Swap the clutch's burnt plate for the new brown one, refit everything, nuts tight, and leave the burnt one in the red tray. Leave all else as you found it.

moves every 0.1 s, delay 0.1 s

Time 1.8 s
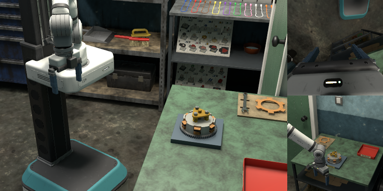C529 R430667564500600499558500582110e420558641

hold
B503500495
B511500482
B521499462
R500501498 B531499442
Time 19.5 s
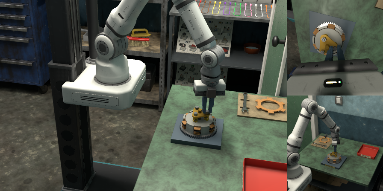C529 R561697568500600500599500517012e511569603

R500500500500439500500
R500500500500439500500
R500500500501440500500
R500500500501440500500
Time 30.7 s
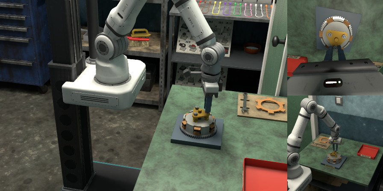C529 R561694568500600500511500599016e510568604

R500500500500561500500
R500500500500562500500
R500500500500562500500
R500500500500561500500
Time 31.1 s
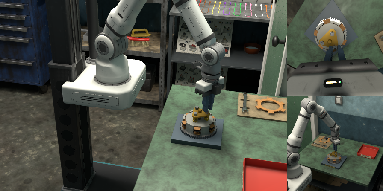C529 R562694568500600500583500555016e510568604

R500500500500561500500
R500501500500557500500
R500504500500539500500
R500508500500519500500
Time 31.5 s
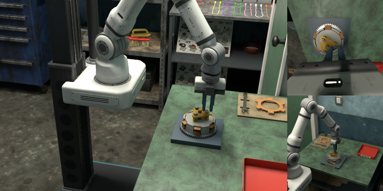C529 R562695568500600500597500478016e510568604

R500506500500506500500
hold
hold
R499500500500500500484
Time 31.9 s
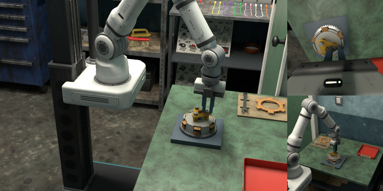C529 R562697568500600500595500468016e511569603

hold
hold
hold
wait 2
R501500500500485500500
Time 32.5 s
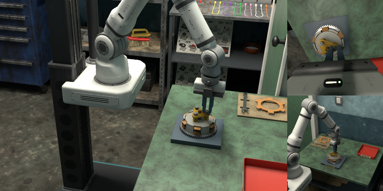C529 R561697568500600500595500468012e511569603

R500500500500469500500
R500500500500453500500
R500500500500444500500
R500500500500440500500
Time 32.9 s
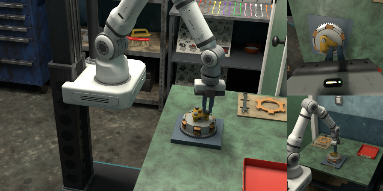C529 R561697568500600500600500506012e511569603

R500500500500439500500
R500500500501438500500
R500500500501438500500
R500500500500439500500
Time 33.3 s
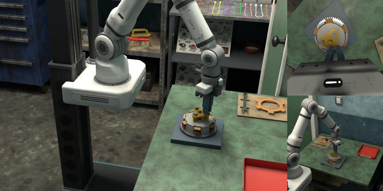C529 R561697568500600500561500579012e511569604

R500500500500439500500
R500500500500438500500
R500500500500438500500
R500499500500438500500
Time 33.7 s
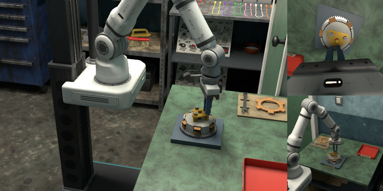C529 R561697568500600500479500598012e511569604

R500499500501439500500
R500499500501439500500
R500498500500440500500
R500497500500449500500
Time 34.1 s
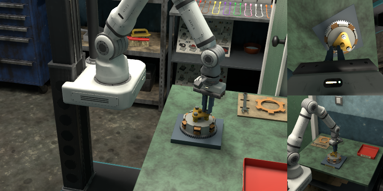C529 R561696568500600500412500547012e511569603

R500496500500462500500
R500497500500479500500
R500499500500492500500
hold
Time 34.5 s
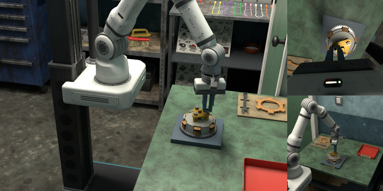C529 R561695568500600500400500493012e510568604

R500500500
R500498500
R499492501500504500500
R499487505500510500500
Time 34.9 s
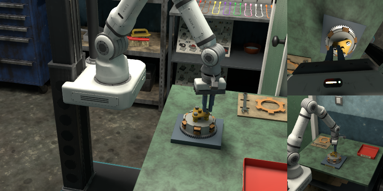C529 R561695568500600500400500492012e510568604

R496487523500523500500
R493492542500536500500
R491496556500545500500
R490499561500548500500
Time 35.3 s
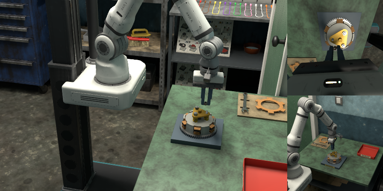C529 R560691577500600500403500522012e506564610

R490503562500551500500
R491510558500553500500
R493527544501555500500
R495544527501555500500
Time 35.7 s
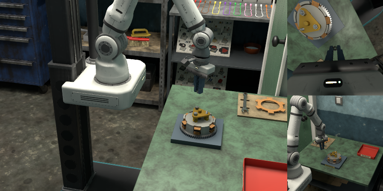C529 R556692602500600499440501580012e503561621

R498555512501552500500
R499555504500546500500
R499543501500533500500
R500529500500521499500
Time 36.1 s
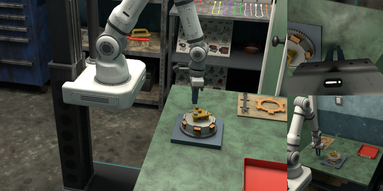C529 R555712609500600500509500600012e519569619

R500516500500510499500
R500510500
R500505500
hold
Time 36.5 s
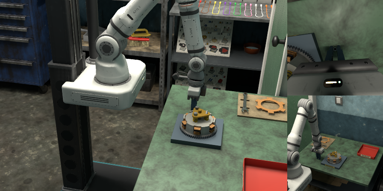C529 R555721609500600500528500596012e527575617

hold
R500500500500500500510
R500500500500500500508
hold
hold
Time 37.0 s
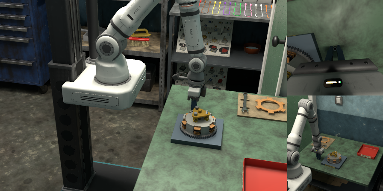C529 R555721609500600500528500596012e527575617

hold
hold
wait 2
R500491500500503500500
R500479500500509500500
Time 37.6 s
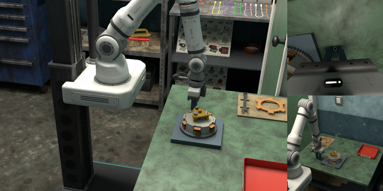C529 R555721609500600500528500596020e527575617

R500462500500524500500
R500450499500539500500
R499445493500550500500
R498449485500555500500
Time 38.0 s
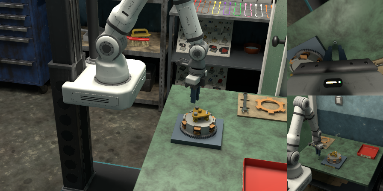C529 R555705608501600500563500578020e515567620

R497464468500557501500
R496479454500556501500
R495492443500555501500
R493498439500554500500
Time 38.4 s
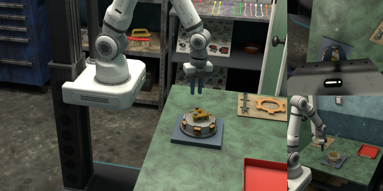C529 R554692594500600500600500510020e502560619

R493500439499552500500
R493500442499547500500
R495501456499536500500
R497501471499524500500
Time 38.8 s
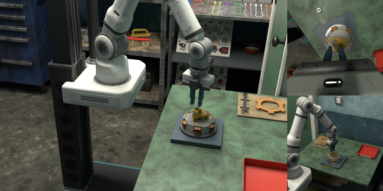C529 R551691570501600500582500443020e502563609

R499501486499512500500
hold
hold
hold
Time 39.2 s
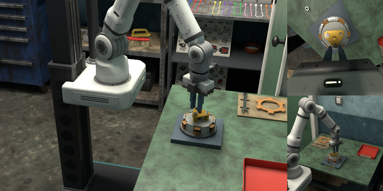C529 R550691565501600500572499431020e502564605

hold
hold
R500506500500499500500
R500513500500497501500
R500516500
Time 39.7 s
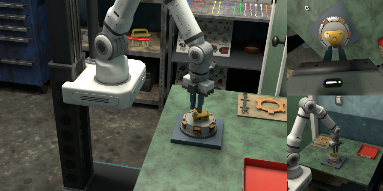C529 R550693565500600499573499432020e503564605

R500513500500499500500
R499507501
hold
R500500500
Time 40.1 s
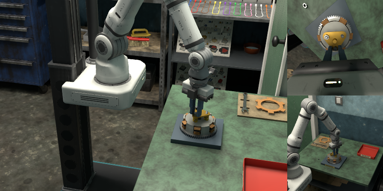C529 R550698565500600500574500433020e506567602

hold
R500500500500500500480
hold
hold
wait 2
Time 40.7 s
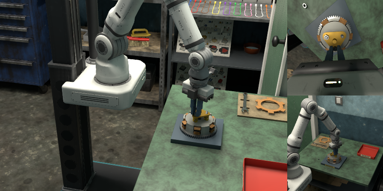C529 R550698565500600500574500433012e506567602

hold
R500500500500487500500
R500500500501472500500
R500500500501456500500
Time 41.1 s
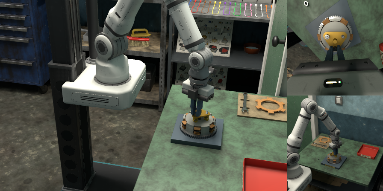C529 R550698565500600500581500442012e506567602

R500500500500447500500
R500500500500443500500
R500500500500442500500
R500500500501442500500
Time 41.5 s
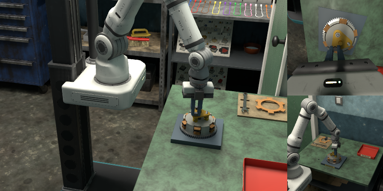C529 R550698565500600500599500511012e506567602

R500500500501442500500
R500500500501442500500
R500500500500442499500
R500500500500442499500
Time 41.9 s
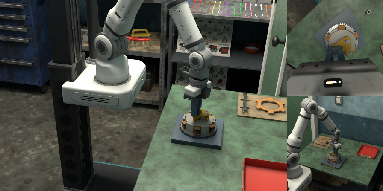C529 R550698565500600500560500580012e506567602

R500500500500442500500
R500500500500442500500
R500500500500442500500
R500500500500442500500
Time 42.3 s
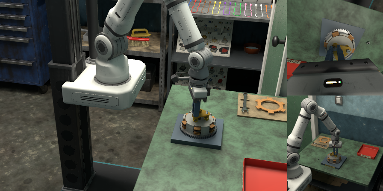C529 R550697565500600500482500598012e506567602

R500500500500443500500
R500500501500443500500
R500500501501442500500
R500500501501442500500
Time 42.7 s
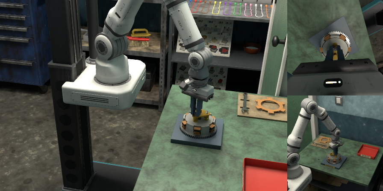C529 R550697565500600500417500555012e506567602

R500500501500442500500
R500500501500442500500
R500500501500444500500
R500500501501451500500
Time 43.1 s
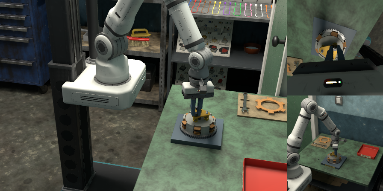C529 R550697565500600499403500477012e506567602

R500500501501462500500
R500500501500478500500
hold
hold
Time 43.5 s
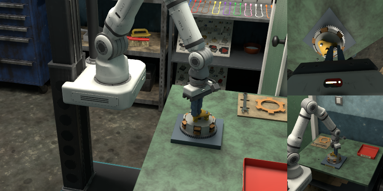C529 R550697565500600500423500436012e506567602

hold
R500500501500500500510
R500500501500500500504
hold
hold
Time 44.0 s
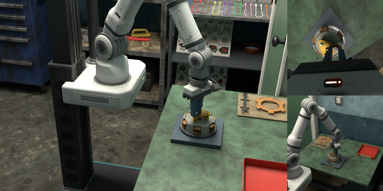C529 R550697565500600500423500436016e506567602

R499497499500507500500
R499491499500518500500
R500489500500533500500
R500493500500547500500
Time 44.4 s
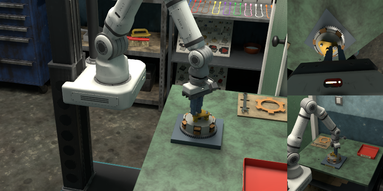C529 R550695565500600500414500449016e505566603

R500498500500556500500
R500499500500559500500
R500499500500560500500
R500500500500560500500
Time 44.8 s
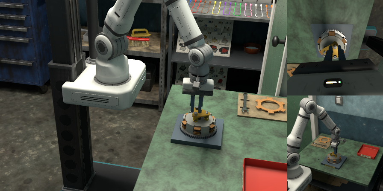C529 R550694565500600500403500525016e504565604

R500501500500560500500
R500500500500560500500
R500500500500560501500
R500500500500560501500
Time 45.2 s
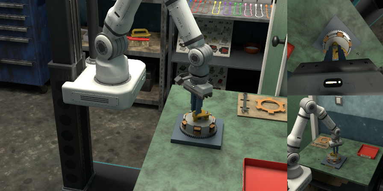C529 R550694565500600500454500589016e504565603

R500500500500560500500
R500500500500560500500
R500500500500560500500
R500500500500560500500
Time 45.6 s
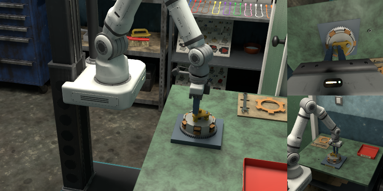C529 R550694565500600500537500593016e504565603

R500500500499560500500
R500500500500560500500
R500500500500560500500
R500500500500560500500
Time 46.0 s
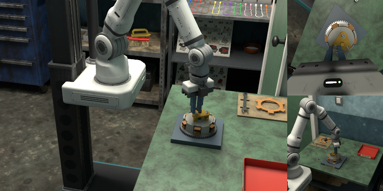C529 R550694565500600500594500534016e504565603

R500500500500560500500
R500500500500560500500
R500500500500560500500
R500500500500560500500
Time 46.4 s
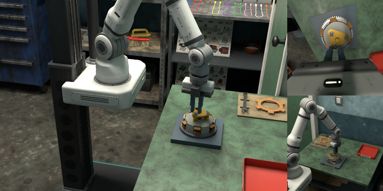C529 R550695565500600500588500452016e504565603

R500500501500558500500
R500500500500555500500
R500502500500542500500
R499508500500522500500
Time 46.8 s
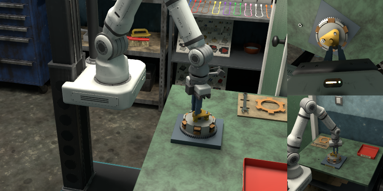C529 R550695565500600500528500404016e504565603

R499510500
hold
R500501500500500500500
hold
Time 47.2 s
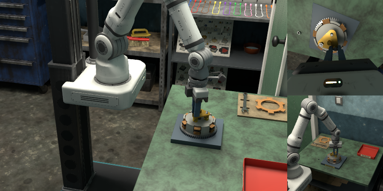C529 R550697565500600500517500401016e506567602

hold
R500499500500500500484
R500499500
hold
hold
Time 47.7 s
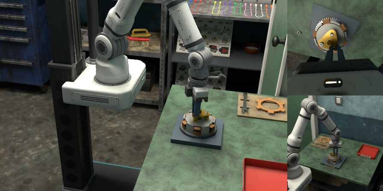C529 R550697565500600500516500401013e505567602

hold
hold
R500500500500485500500
R500500500500469500500
R500500500500454500500
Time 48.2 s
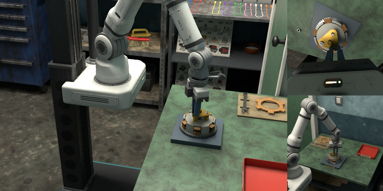C529 R550697565500600500529500404012e505567602

R500500500500446500500
R500500500500441500500
R500500501500439500500
R500500501500439500500
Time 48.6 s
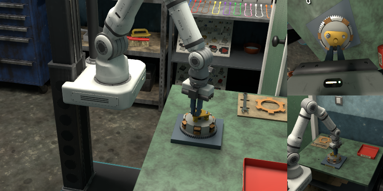C529 R550697565500600500587500451012e506567602

R500500501500439500500
R500500501501440500500
R500500501501440500500
R500500501501439500500
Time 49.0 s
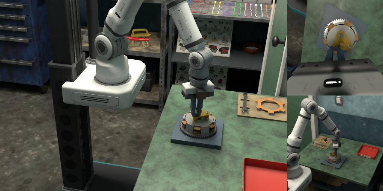C529 R550697565500600500594500534012e506567602

R500500501500439500500
R500500501500439500500
R500500500501439500500
R499500500501439500500
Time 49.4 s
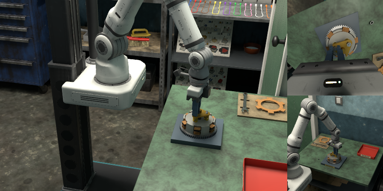C529 R550697565500600499536500593012e506567602

R499500500501440500500
R499500500500440500500
R499500500500439500500
R499500500500439500500
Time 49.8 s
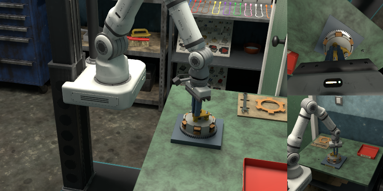C529 R550697565500600500453500588012e506567602

R500500500500439500500
R500500500501439500500
R500500500501439500500
R500500500500440500500
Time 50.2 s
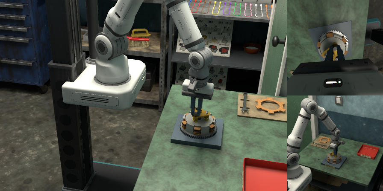C529 R550697565500600500402500522012e506567602

R500500500500441500500
R500500500500449500500
R500500500500459500500
R500500500500476500500
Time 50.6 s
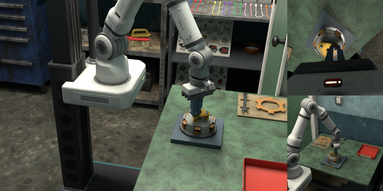C529 R550697565500600500415500448012e506566602

hold
hold
hold
R500500500501500500510
R500500500501500500504
